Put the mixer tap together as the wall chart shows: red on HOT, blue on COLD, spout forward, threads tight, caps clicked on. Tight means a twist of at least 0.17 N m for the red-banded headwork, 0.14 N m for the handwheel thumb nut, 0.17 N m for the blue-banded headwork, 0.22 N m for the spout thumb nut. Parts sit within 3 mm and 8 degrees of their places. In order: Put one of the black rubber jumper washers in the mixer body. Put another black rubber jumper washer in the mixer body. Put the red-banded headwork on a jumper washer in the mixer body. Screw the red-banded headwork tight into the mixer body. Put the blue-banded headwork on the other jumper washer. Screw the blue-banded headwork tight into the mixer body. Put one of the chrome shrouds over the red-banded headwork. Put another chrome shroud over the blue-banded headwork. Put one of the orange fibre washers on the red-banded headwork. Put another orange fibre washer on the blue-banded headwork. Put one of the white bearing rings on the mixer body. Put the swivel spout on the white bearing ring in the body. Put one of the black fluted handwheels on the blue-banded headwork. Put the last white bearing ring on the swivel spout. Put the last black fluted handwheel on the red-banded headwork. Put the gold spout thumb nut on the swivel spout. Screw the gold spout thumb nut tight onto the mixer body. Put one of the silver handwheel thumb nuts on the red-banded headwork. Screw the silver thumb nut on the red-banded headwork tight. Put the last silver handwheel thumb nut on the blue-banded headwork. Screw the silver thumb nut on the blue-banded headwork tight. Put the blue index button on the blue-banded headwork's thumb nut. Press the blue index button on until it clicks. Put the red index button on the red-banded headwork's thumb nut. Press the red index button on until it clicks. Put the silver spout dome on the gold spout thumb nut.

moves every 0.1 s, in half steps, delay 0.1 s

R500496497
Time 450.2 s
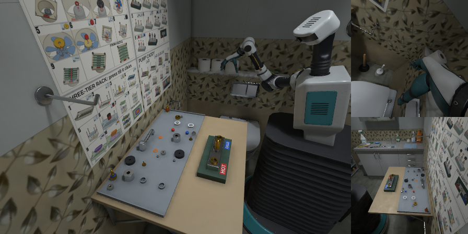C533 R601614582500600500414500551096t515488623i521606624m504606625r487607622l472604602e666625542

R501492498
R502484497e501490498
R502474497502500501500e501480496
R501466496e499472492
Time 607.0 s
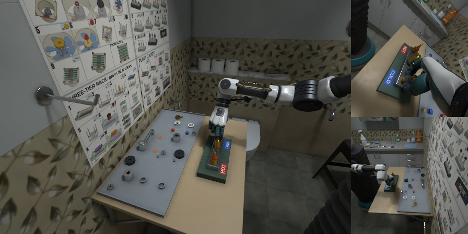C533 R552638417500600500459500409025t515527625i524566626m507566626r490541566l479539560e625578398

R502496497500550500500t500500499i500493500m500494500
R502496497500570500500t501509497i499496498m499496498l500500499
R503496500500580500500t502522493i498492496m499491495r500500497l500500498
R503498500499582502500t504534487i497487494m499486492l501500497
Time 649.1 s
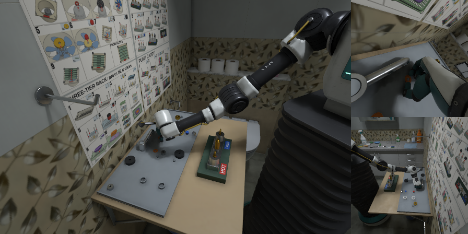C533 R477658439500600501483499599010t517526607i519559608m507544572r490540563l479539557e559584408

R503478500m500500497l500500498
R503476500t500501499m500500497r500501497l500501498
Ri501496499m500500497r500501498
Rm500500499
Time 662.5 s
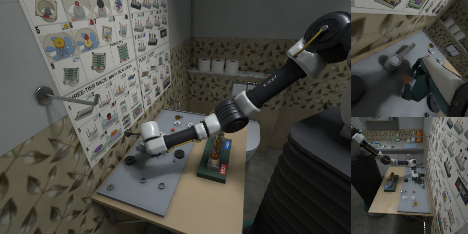C533 R473654412500600500509500600021t517522606i517572607m507543574r490540566l479539559e550586380

hold
R504498498
R504502498
R504508498
R504510498
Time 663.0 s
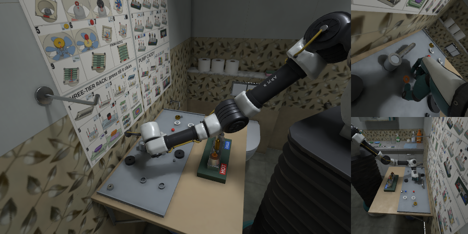C533 R473655412500600500509500600021t517522606i517572607m507543574r490540566l479539559e550586380

R503512500
R503512500
R503506500
hold
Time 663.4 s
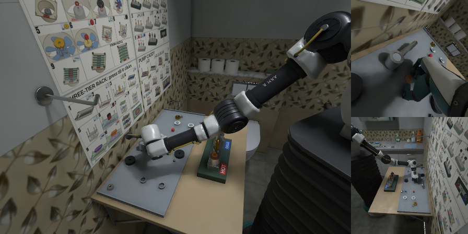C533 R474658413500600500509500600021t517522606i517571607m507543574r490540566l479539559e549585379

Ri500500501
hold
Rt500505500i500496501
hold
hold
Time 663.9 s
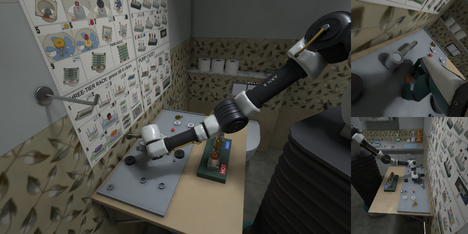C533 R474658413500600500509500600019t517523606i517571607m507543574r490540566l479539559e549585379

Ri500496500
Rt500502500i500496500
Ri500496501
Rt500497501i500496501
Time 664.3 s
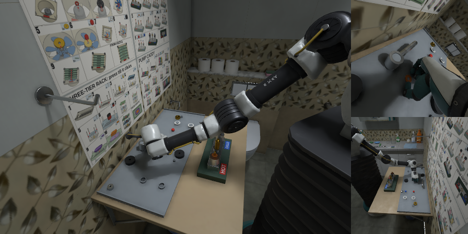C533 R474658413500600500509500600014t517527606i517567607m507543574r490540566l479539559e549585379

Ri500496501
Rt500497500i500496500
Rt500501500i500499500
Rt500504499i500498499m500500499r500500498l500500499
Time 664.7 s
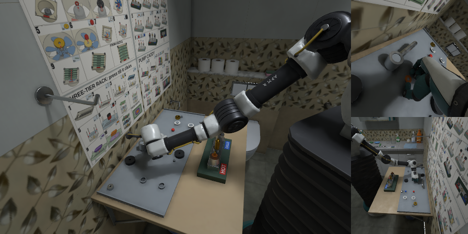C533 R474658413500600500509500600014t517525606i518565607m507543574r490540566l479539559e549585379

Rm500500497r500500497l500500497
Rt501504499i501497499
R504496498m500500497r500500497
R504492498m500500497r500500497l501501498
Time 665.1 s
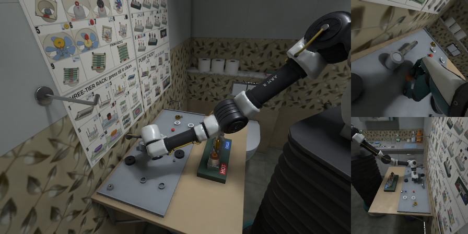C533 R473658413500600500509500600010t517529605i518564606m507543571r490540563l479539557e549585379

R503482500t500502500i500497500m500500497l501501498
R501472498m500500497r500500497l500501498
R504462498t500503500m500500497r500501497l500500498
R506458499i500496499m500500497l500500498
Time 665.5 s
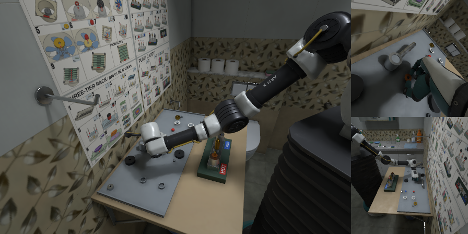C533 R473655412500600500509500600008t517530606i518563607m507544567r490540560l479540554e550586380

R503460500t500501499i500497499m500501499
R503466500r500501501l500501500
R503478500m500500502l500500501
hold
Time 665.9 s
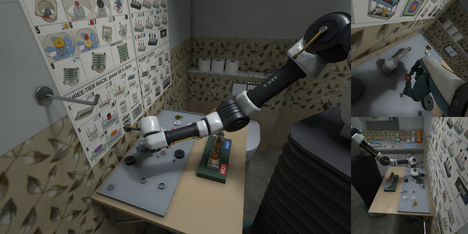C533 R474648412500600500509500600009t517530606i518563607m507544566r490541559l479541553e552587383

R503496500
R501496498
hold
B493503493
B481509479
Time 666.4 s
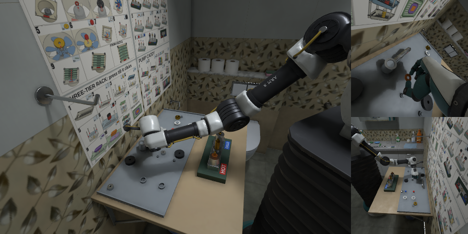C533 R474648413500600500509500600008t517530606i518563607m507544567r490542560l478540554e552587384

B468516465
B457522454
B451525448
B451525448
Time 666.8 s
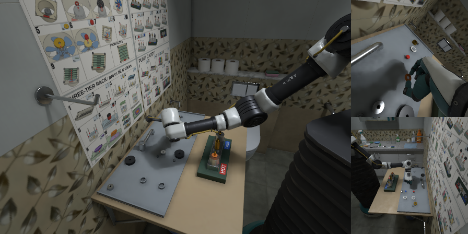C533 R502647429500600500520500598008t517530606i518563607m507544567r490542560l478540554e573588391

B455523451
B464518459
B477511474
B490505489
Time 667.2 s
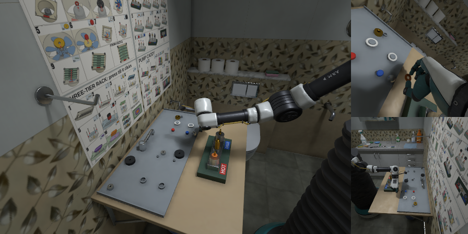C533 R537647443499600500533500594008t517530606i518563607m507544567r490542560l478540554e602587396

hold
hold
hold
hold
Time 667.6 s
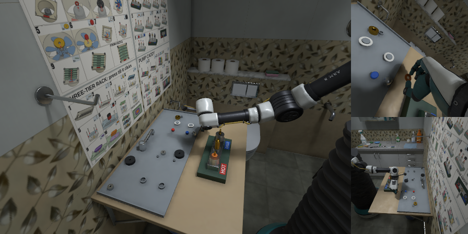C533 R537648444500600500534500594008t517530606i518563607m507544567r490542560l478540554e606587396

hold
hold
hold
hold
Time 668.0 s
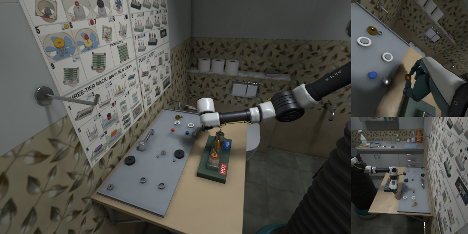C533 R538647444500600500534500594008t517530606i518563607m507544567r490542560l478540554e607587396

R501492498
R504486495500498500500
R507480493500494500500
R508476489500490500500
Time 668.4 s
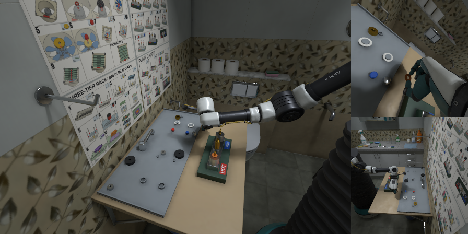C533 R538646443500600500533500594008t517530606i518563607m507544567r490542560l478540554e607588396

R513470482500486500500
R515466476500482500500
R520462470500476500500
R524458463500470500500
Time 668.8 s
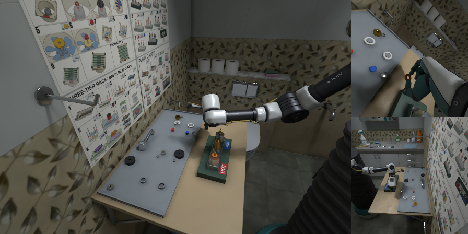C533 R540640440500600500522500598008t517530606i518563607m507544567r490542560l478540554e614591399

R529454457500464500500
R530452452500458500500i501496498
R534450443500452500500t500502499
R536450437500448500500m500500499r500500499l500500499
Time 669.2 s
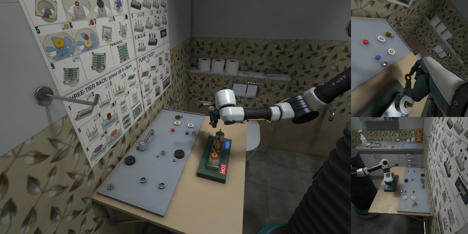C533 R546631430500600500493500600008t517530606i518563607m507544567r490542560l478540554e626595402

R535460439498450499500i501495498m500501498l500501499
R530476448498456499500r499501498
R519498467498472499500t499503498l500501499
R509514484500488500500t499502498i500496498m500500499
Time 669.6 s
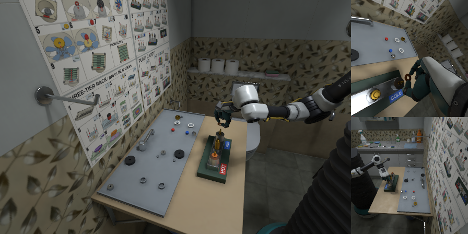C533 R553624419500600500460500592009t517530607i518562607m507545566r490542558l478541553e640597405

R500518493t499501499i500497499m500499500r500500501l501500500
R500516497m500499501l501499501
R498512499m500499502r500499502l501499502
R501508498t500501499m500500502
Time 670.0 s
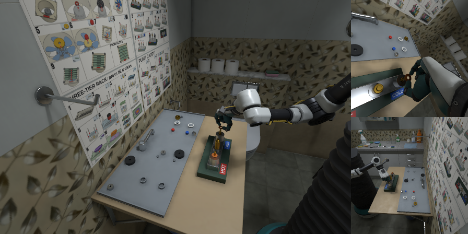C533 R554628418500600500458500591008t517530607i518563608m507544566r490542559l479541553e643598403

hold
hold
hold
hold
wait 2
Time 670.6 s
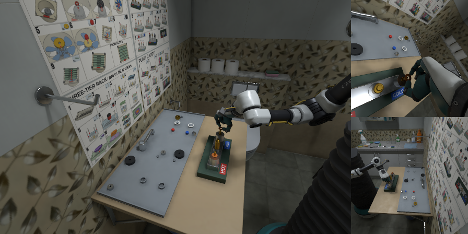C533 R554629418500600500458500591008t517530607i518563608m507544567r490541560l479540554e643598403

hold
R497498498
hold
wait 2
R503498500
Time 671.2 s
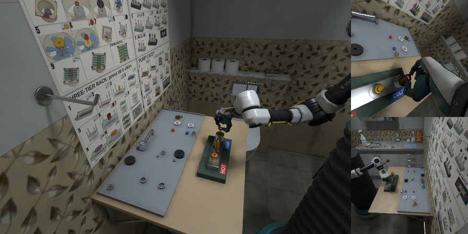C533 R553629418500600500458500591008t517530607i518563608m507544567r490541560l479540554e643598403

hold
R500498500
R500500500
R501502498
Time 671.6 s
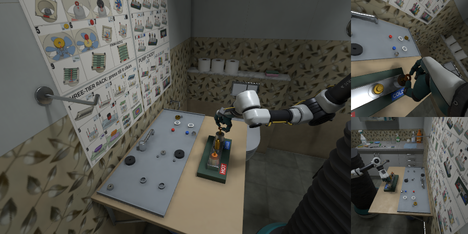C533 R554629418500600500458500591008t517530607i518563608m507544567r490541560l479540554e643598403

R501504498
R500504497
R500504497
R500504497
